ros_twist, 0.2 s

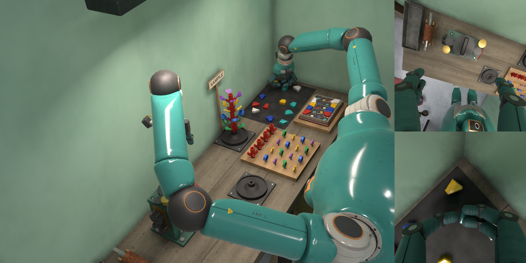R 398 -724 15, 15 -21 -97, -82 -57 -1, 6, tips 0 -12 130, 12 11 130, -12 10 130. L 501 79 308, 0 0 -100, 0 -100 0, 126, tips 0 75 145, 12 -74 147, -12 -74 147. Base. Camera 78 821 1080, 34 -70 -63, -93 -34 -13

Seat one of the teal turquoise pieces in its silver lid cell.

right_twist: {linear: {x: -0.013, y: 0.053, z: 0.019}, angular: {x: 0.00, y: 0.00, z: 0.00}}
right_gripper: {position: 0.006}
right_thumb: {thumb_x: 0.000, thumb_y: 0.000, thumb_z: 0.000}
right_index: {index_x: 0.000, index_y: 0.000, index_z: 0.000}
right_middle: {middle_x: 0.000, middle_y: 0.000, middle_z: 0.000}
left_twist: {linear: {x: 0.000, y: 0.000, z: 0.000}, angular: {x: 0.00, y: 0.00, z: 0.00}}
left_gripper: {position: 0.126}
left_thumb: {thumb_x: 0.000, thumb_y: 0.000, thumb_z: 0.000}
left_index: {index_x: 0.000, index_y: 0.000, index_z: 0.000}
left_middle: {middle_x: 0.000, middle_y: 0.000, middle_z: 0.000}
cmd_vel: {linear: {x: 0.000, y: 0.000}, angular: {z: 0.00}}
